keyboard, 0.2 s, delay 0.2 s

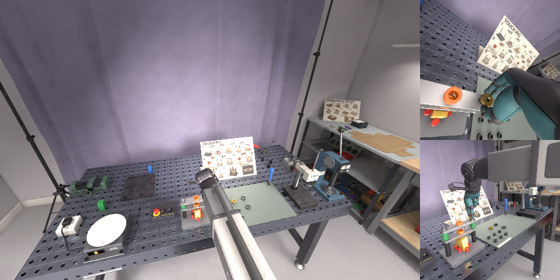R -5 698 688, 6 100 -2, 18 1 98, 23, tips 15 26 122, 24 64 123, 6 64 122, -8 29 65, -17 31 57. Base. Camera 1720, 0 47 88, 100 0 0

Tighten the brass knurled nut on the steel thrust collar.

> d1 s1 e24 x15
